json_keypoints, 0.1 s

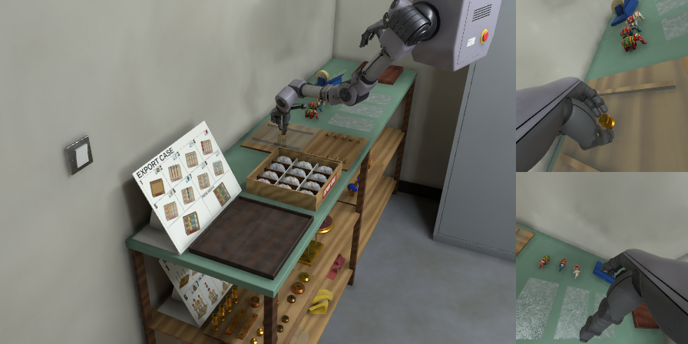R 507 -299 345, 0 0 -100, 100 0 0, 96, tips 15 -12 123, 26 105 124, 5 106 125, -16 106 122, -40 102 103. L 614 172 50, 0 -1 -100, -82 57 0, 31, tips 15 -24 124, 23 -70 125, 5 -70 125, -11 -40 66, -27 -38 60. Base. Camera -817 1705 1081, 62 -59 -51, -69 -72 0
{"right": {"points": [507.4, -298.7, 465.2, 449.4, -298.8, 345.1, 565.4, -298.8, 345.2], "thumb": [15.0, -12.1, 123.1], "index": [25.9, 105.4, 124.4], "middle": [5.0, 106.3, 125.3], "ring": [-16.1, 106.2, 121.7], "little": [-39.7, 102.0, 103.2]}, "left": {"points": [613.9, 172.5, 170.5, 592.8, 186.5, 50.4, 634.9, 157.3, 50.6], "thumb": [14.9, -23.9, 124.2], "index": [22.5, -69.9, 125.3], "middle": [5.0, -70.3, 125.1], "ring": [-11.3, -40.2, 66.0], "little": [-27.0, -37.6, 59.7]}, "base": [0.0, 0.0, 0.000]}

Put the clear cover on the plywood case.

{"right": {"points": [507.3, -298.7, 465.1, 449.3, -298.6, 345.1, 565.3, -298.6, 345.0], "thumb": [15.0, -12.0, 123.1]}, "left": {"points": [613.9, 172.1, 163.2, 595.8, 184.2, 43.1, 632.7, 158.6, 43.3], "thumb": [14.9, -27.9, 124.2], "index": [22.5, -65.9, 125.3], "middle": [5.0, -66.3, 125.1], "ring": [-11.3, -40.6, 65.8], "little": [-27.0, -37.1, 59.2]}}
